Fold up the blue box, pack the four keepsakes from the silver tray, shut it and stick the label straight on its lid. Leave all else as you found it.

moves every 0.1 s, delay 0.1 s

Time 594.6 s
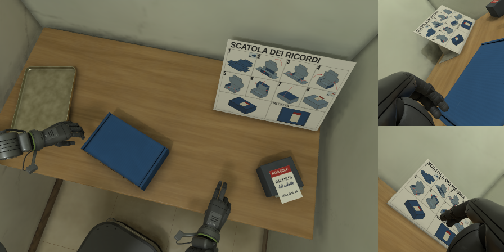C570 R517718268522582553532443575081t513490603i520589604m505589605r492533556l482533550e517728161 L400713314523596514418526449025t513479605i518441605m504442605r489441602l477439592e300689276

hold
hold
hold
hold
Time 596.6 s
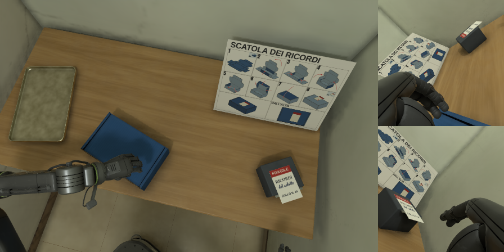C570 R559718223531582549543443569081t513490603i520589604m505589605r492533556l482533550e538740124 L450713287524597510411526462026t513479605i518441605m504441605r489441602l477439592e346688264

hold
hold
hold
R510499509501493497500t500509501i500495501m500495500
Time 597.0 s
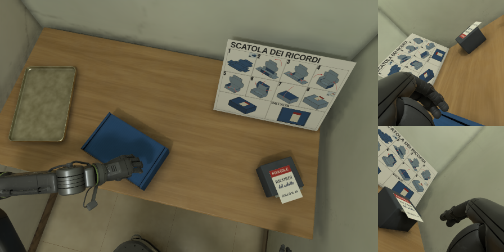C570 R559718223531582549543442569081t513490603i520589604m505589605r492533556l482533550e538740124 L451713286524597510411526462026t513479605i518441605m504441605r489441602l477439592e346688264

R520498519502486493500t500514501i500490501m500490500
R529497527504481491500t500514501i500488501m500489500
R531497529505480490500t500512500i500492499m500489500
R531497529505480490500t500512500i500492499m500488500
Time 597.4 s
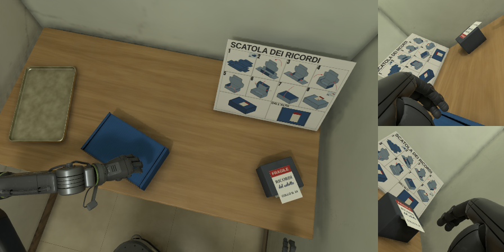C570 R566718230528579555528439574062t513504605i520577606m505579605r492533556l482533550e540738125 L451713286524597510411526462026t513479605i518441605m504441605r489441602l477439592e346688264

R531496529505480489500t500513500i500490500m500488500
R532496529505480489500t500506500i500488500m500488500
R533496529505480490500t500504500i500490500m500495500
R533496529505480490500t500502500i500495500m500495500
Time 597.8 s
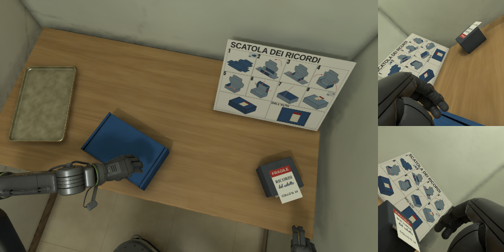C570 R577717241523573565501433575037t513515605i520565606m505565606r492533556l482533550e544732130 L451713286524597510411526462026t513479605i518441605m504441605r489441602l477439592e346688264

R530495528505481490500t500504499m500497499
R520496520504486493500t501516496i499493498m500491497r500501498l501500498
R509497511503493496500t500503499i500497499m500498499r500501500l501500500
Rt500496501i500501500m500501501
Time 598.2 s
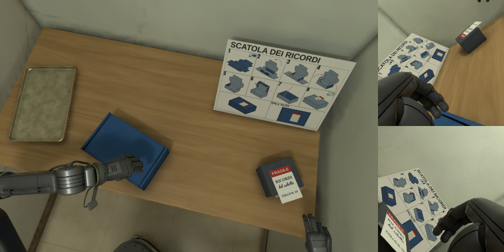C570 R586716250515568572480431569021t513525603i519558605m505558604r492534555l482533549e545730146 L451713286524597510411526462026t513479605i518441605m504441605r489441602l477439592e346688264

Rr500500501l500500501
R499499499t500495501
hold
hold
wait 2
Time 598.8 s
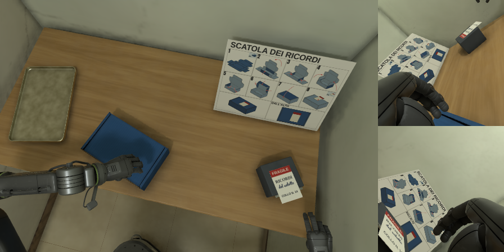C570 R586716250515567573479430569031t513517604i520561605m505561605r492534555l482533550e545730148 L451713286524597510411526462026t513479605i518441605m504441605r489441602l477439592e346688264

hold
R499520509502500500500
R498538517504500501500
R496541522505500501500
R496529520505500502500
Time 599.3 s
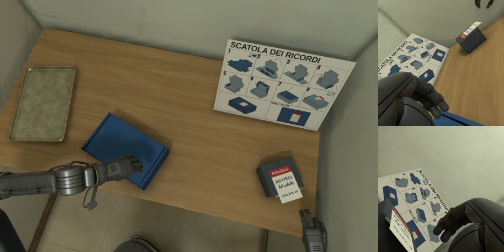C570 R586724254515565574480428567031t513517604i520561605m505561605r492534555l482533550e543733150 L451713286524597510411526462026t513479605i518441605m504441605r489441602l477439592e346688264

R494518517505501501500
R494513516505501502500
R494509515504500501500
R495504514
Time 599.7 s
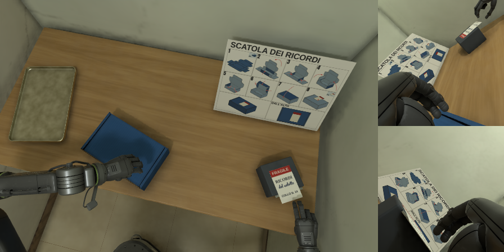C570 R584731260514561578481424563031t513517604i520561605m505561605r492534555l482533550e539738156 L451713286524597510411526462026t513479605i518441605m504441605r489441602l477439592e346688264

R496500513
R495499513
R496499513
R496499512
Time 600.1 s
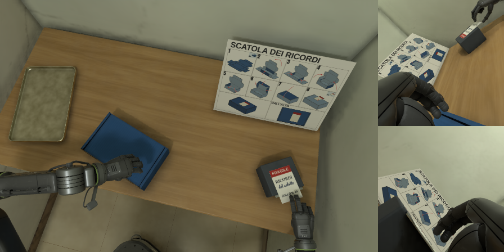C570 R582731265513560579481423562031t513517604i520561605m505561605r492534555l482533550e538739160 L451713286524597510411526462026t513479605i518441605m504441605r489441602l477439592e346688264

R497499508
hold
hold
hold
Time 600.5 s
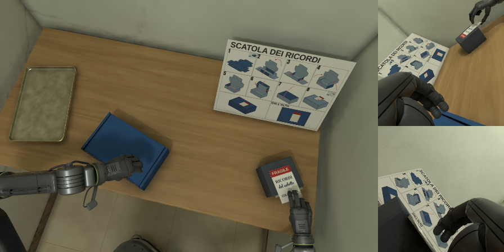C570 R582731268513560579481423562031t513517604i520561605m505561605r492534555l482533550e537738163 L451713286524597510411526462026t513479605i518441605m504441605r489441602l477439592e346688264

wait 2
Rt500506500i500495500m500495500
R499500499
Ri500495500m500495500
Rt500504500i500495500m500495500
Rt500504500i500495500m500495500
